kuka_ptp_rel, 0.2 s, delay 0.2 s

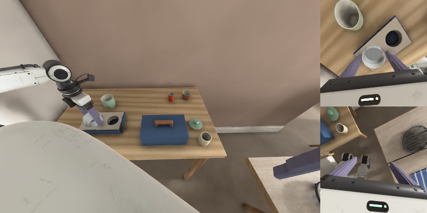R joints 111 60 -87 127 -68 100 -110, 330 -229 217, 0 0 -100, 0 -100 0, 128. L joints 79 113 -90 121 89 -80 8, 244 511 59, 0 0 -100, 0 -100 0, 95. Torso joints 266. Base. Head 31 46. Camera 138 42 496, 59 36 -73, 52 -85 0

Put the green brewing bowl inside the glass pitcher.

L: PTP_REL {A1 2.97, A2 -3.14, A3 4.20, A4 -3.43, A5 2.22, A6 -6.77, A7 -0.19}
